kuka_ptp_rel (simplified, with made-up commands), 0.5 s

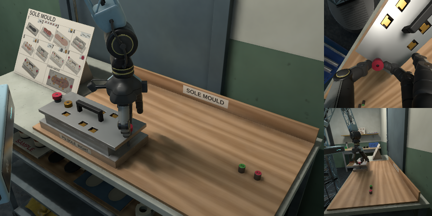R joints -43 29 -22 135 31 21 -76, 474 181 121, 0 0 -100, 34 94 0, 26, tips 0 -27 175, 30 99 175, 0 23 177, -30 95 176. Torso joints 599. Base. Camera 314 -640 729, 26 79 -55, 95 -32 0

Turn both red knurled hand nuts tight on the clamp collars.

PTP_REL {A1 4.54, A2 -0.77, A3 5.27, A4 0.04, A5 -7.17, A6 -1.10, A7 -16.25}
GRIP(11.6)
